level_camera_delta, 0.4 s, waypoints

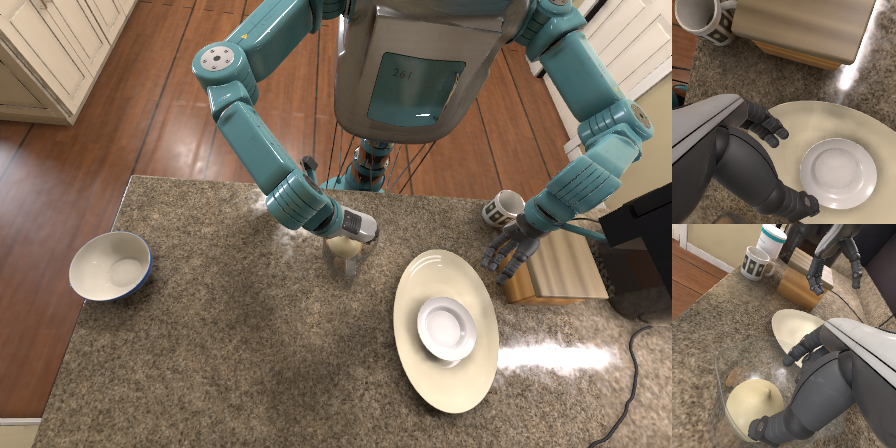R 103 569 261, 4 98 21, 98 0 -18, 48, tips 15 3 124, 15 90 126, 6 44 74. L 394 542 182, -37 67 -64, -34 -74 -58, 71, tips 15 -4 124, 21 -89 125, 4 -90 125. Camera 708, 11 89 44, 99 -13 0

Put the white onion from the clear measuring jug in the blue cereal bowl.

R500535500500500500499t500500500i500500500m500500500 L500500500500500500499t500500500i500500500m500500500
